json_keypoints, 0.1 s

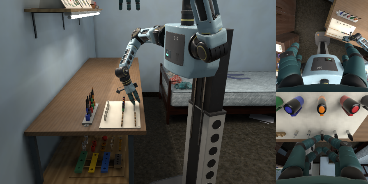R 204 -321 37, -39 12 -91, -30 -95 0, 4, tips 18 -9 131, 19 11 131, -19 7 131, -19 -7 131. L 348 17 620, 0 0 -100, 0 -100 0, 112, tips 19 66 131, 19 -66 131, -19 -66 131, -19 66 131. Base. Camera 635 983 614, -30 -89 -35, -95 32 0
{"right": {"points": [250.4, -335.5, 146.8, 207.3, -309.1, 37.2, 200.2, -332.0, 37.2], "thumb": [18.2, -9.0, 131.2], "index": [18.6, 11.2, 131.1], "middle": [-18.6, 6.8, 130.5], "ring": [-18.6, -6.7, 130.6]}, "left": {"points": [348.2, 17.2, 739.7, 347.9, -48.5, 619.6, 347.9, 83.2, 619.8], "thumb": [18.6, 66.1, 131.0], "index": [18.6, -66.1, 131.0], "middle": [-18.6, -66.1, 131.0], "ring": [-18.6, 66.1, 131.0]}, "base": [0.0, 0.0, 0.000]}

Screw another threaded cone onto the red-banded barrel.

{"right": {"points": [251.3, -333.6, 170.5, 206.7, -310.6, 61.0, 201.4, -329.9, 60.9], "thumb": [18.2, -4.2, 129.8], "index": [18.6, 5.3, 129.3], "middle": [-18.6, 3.7, 129.2], "ring": [-18.6, -4.9, 129.5]}, "left": {"points": [348.3, 17.0, 739.7, 348.0, -48.7, 619.6, 347.9, 83.0, 619.8]}}
